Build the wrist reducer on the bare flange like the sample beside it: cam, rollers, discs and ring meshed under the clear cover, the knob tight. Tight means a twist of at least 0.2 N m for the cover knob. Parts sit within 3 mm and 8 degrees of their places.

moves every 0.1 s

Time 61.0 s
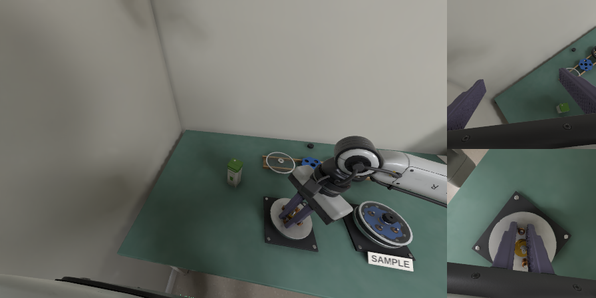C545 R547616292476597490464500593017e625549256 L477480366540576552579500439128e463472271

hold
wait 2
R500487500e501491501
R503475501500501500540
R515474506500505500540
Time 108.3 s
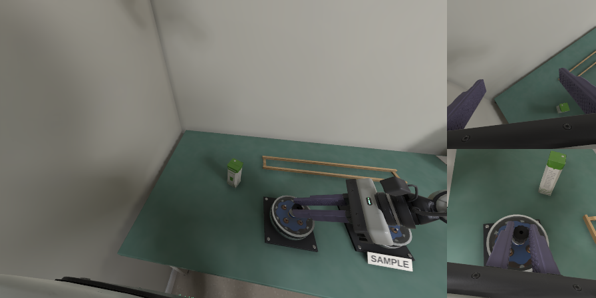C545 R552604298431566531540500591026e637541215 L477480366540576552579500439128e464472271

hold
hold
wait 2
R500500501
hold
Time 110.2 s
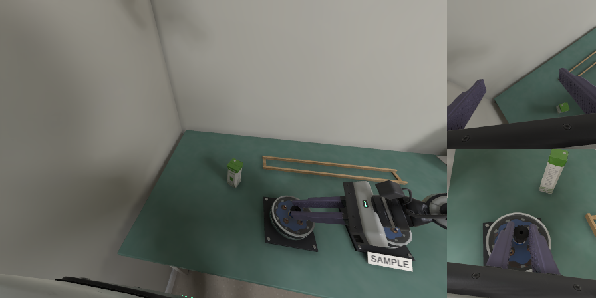C545 R552607298431566530540500591026e637542216 L477480366540576552579500439128e464472271

R500501501
R500501500
hold
hold
hold
R500502500500500500512
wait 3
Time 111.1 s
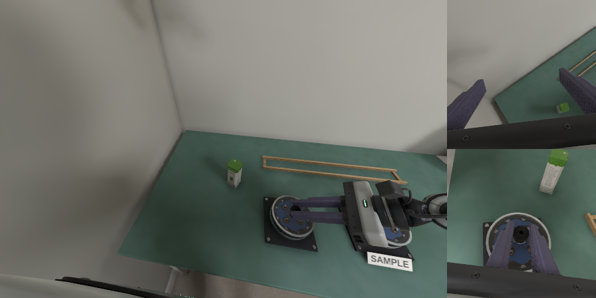C544 R551607298431566530540500591027e637542216 L477480366540576552579500439128e464472271

hold
hold
hold
hold
R500490500499498498500
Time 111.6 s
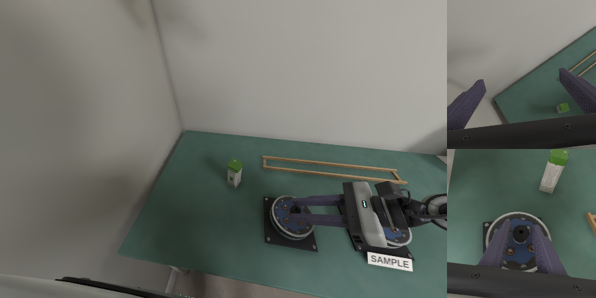C545 R551607298431566530540500592038e637542216 L477480366540576552579500439128e464472271

R499482499498494495503
R499485497497485488500e499499525
R500492496495476482500e496500545
R501495496496472478500e491497556
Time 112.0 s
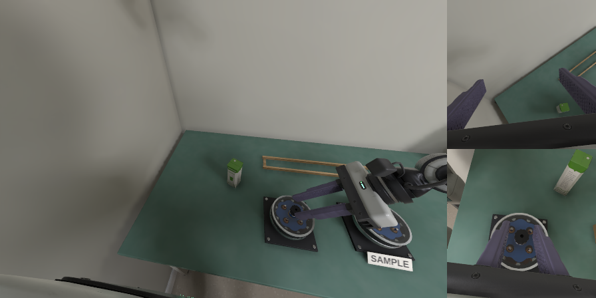C544 R551601296441580509515499599041e636542227 L477480366540576552579500439128e464472271

R501496497498471476500e485495560
R501498498501471475500
R501501500503471475500
R502506502506471476500
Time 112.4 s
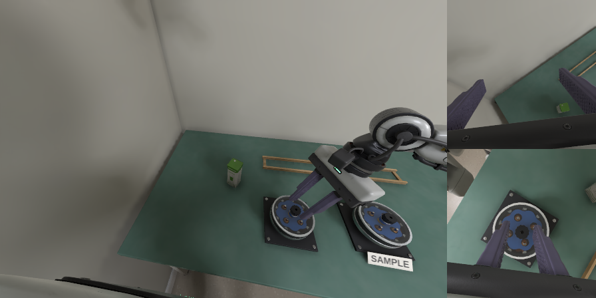C545 R552601296474596493471499596041e629539251 L477480366540576552580500439128e464472271

R503509503508472478500
R503510502508476482500
R503512502507482487500
R502515501504490493500
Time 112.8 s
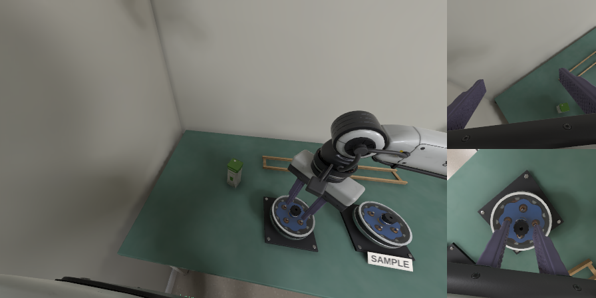C545 R553605297500600500442500581041e621537263 L477480366540576552579500439128e464472271

R501516500502497498500
R500511499
hold
hold
hold
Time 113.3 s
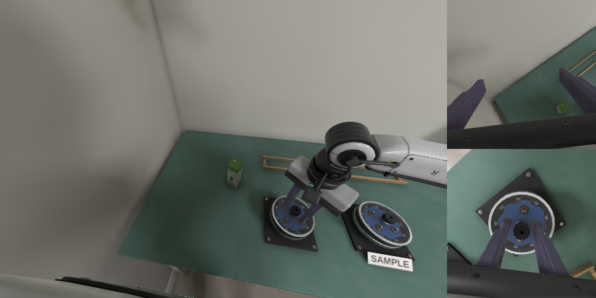C545 R553609297500600500441500581041e621539264 L477480366540576552579500439128e464472271

R500500501500479500500
R500500501500458500500e499496501
R499500500500450500500
R500500499500450500500
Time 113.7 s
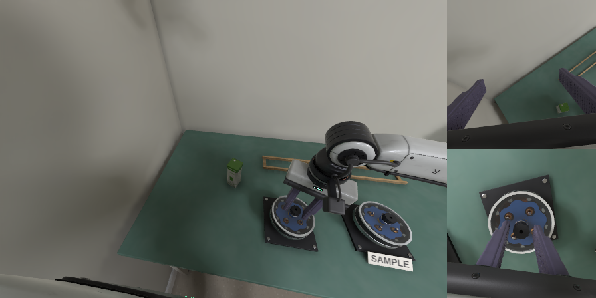C545 R553609297500600501409500543041e621538264 L477480366540576552579500439128e463472271

R500500499499450500500
R500500500500450500500
R500500501500450500500e499497501
R500500500500449499500
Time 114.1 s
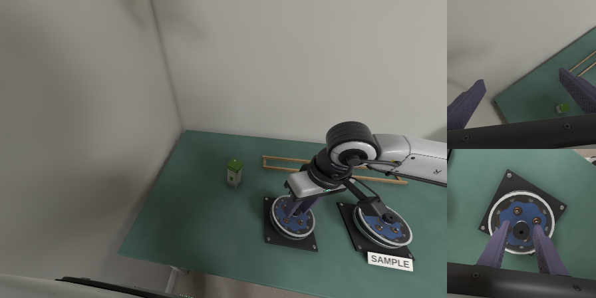C545 R553609297500600500405500469041e621538264 L477480366540576552579500439128e463472271

R500500500500449499500
R500500500500453500500
R500500500500471500500
R500500500500490500500
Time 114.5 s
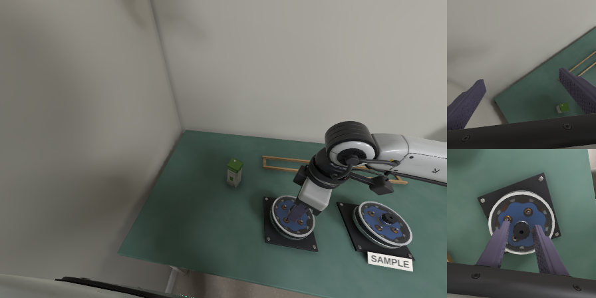C545 R553609297500600500442500419041e620538264 L477480366540576552579500439128e463472271

hold
R500500500500500500475
hold
hold
hold
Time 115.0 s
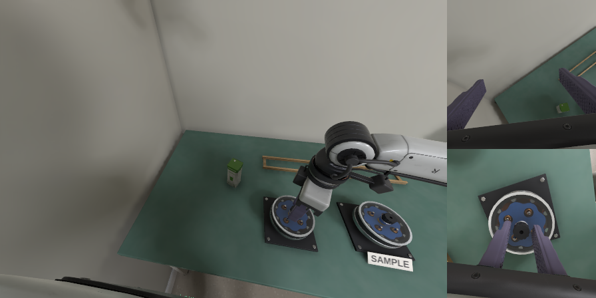C545 R553609297500600500443500418027e620538264 L477480366540576552579500439128e464472271

hold
hold
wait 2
R500500500500524500500
R500500500500547500500e499498501
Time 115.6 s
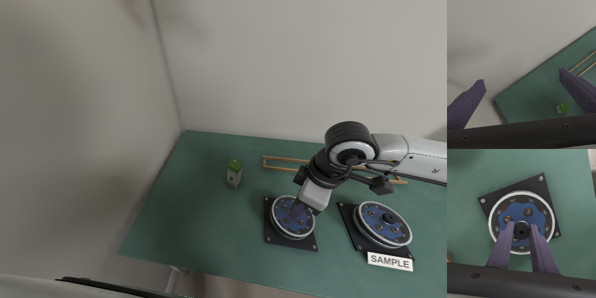C545 R553609297500600500432500427026e620538264 L477480366540576552579500439128e463472271

R500500500500555500500
R500500500500555500500
R500500500500555500500
R500500500500555500500
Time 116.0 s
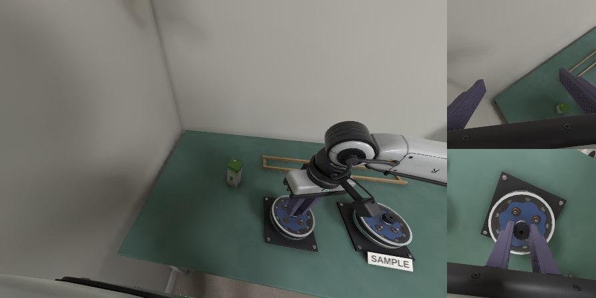C545 R553609297500600500400500500026e620538264 L477480366540576552579500439128e463472271

R500500500500555500500e500499500
R500500500500555500500
R500500500501556500500
R500499500501556500500
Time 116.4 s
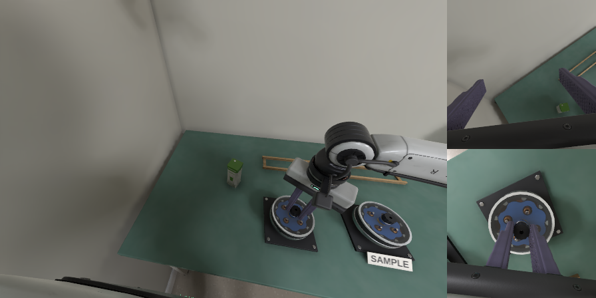C545 R553609297500600500433500574026e621539264 L477480366540576552579500439128e464472271

R500499500500555500500
R500499500500555500500e499499501
R500499500500555500500
R500499500500555500500
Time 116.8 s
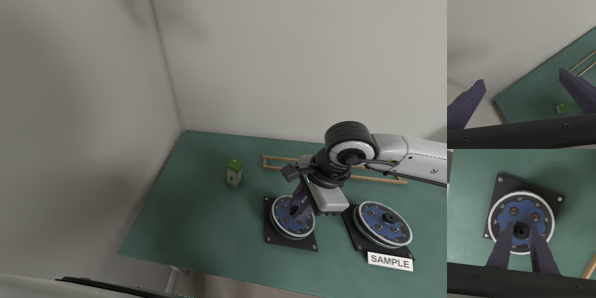C545 R553609297500600500510500600026e620539264 L477480366540576552579500439128e463472271

R500499500501556500500
R500499500501556500500
R500499500500555500500e500500500
R500499500500555500500
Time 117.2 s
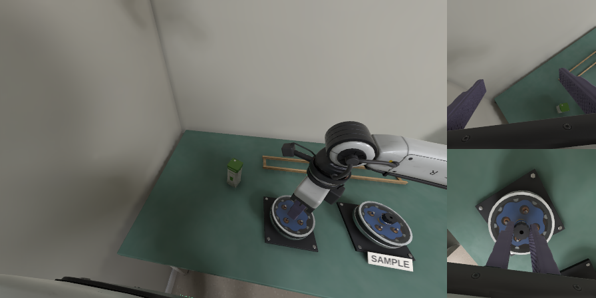C545 R553609297500600500580500559026e620540264 L477480366540576552579500439128e463472271

R500499500501555500500
R500499500500555500500e500500500
R500499500500556500500
R500499500500556500500
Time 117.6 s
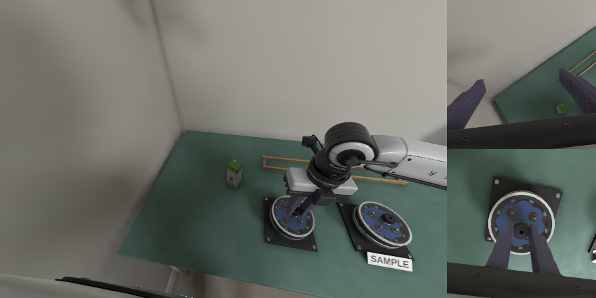C545 R553610297500600500598500480026e621541264 L477480366540576552579500439128e464472271

R500499500500555500500
R500499500500555500500e500500500
R500499500500555500500
R500499500500555500500
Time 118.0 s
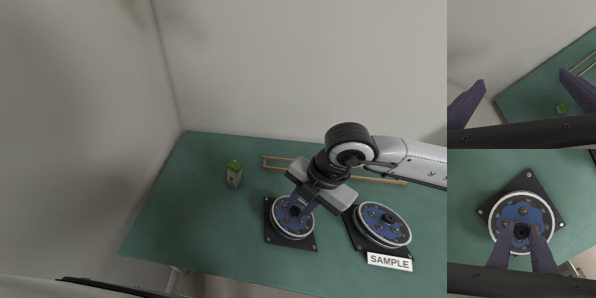C545 R553610297500600500552500414026e621542263 L477480366540576552579500439128e464472271

R500499500500556500500
R500499500500552500510e499498501
R500499500500532500509
R500499500500511500500
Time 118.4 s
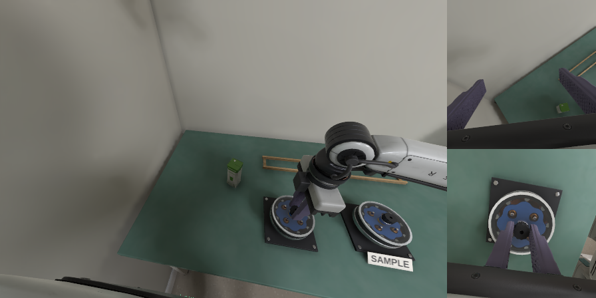C545 R553609297500600500485500401036e621541263 L477480366540576552579500439128e464472271

hold
R500500500500496500500
R500500500500477500500
R500500500500456500500
